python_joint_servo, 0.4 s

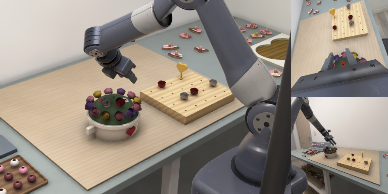R joints -21 45 77 -44 71 123, 565 36 175, 15 -65 -75, -99 -16 -6, 40. Torso joints 530. Base. Camera -461 935 881, 63 -60 -50, -68 -74 3
arm.servo_j([-0.364, 0.777, 1.351, -0.765, 1.244, 2.143])
arm.gripper.move(0.040)
torso.move(0.530)
base.move(0.000, 0.000, 0.000)

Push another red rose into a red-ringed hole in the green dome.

arm.servo_j([-0.139, 0.784, 1.374, -0.761, 1.042, 1.929])
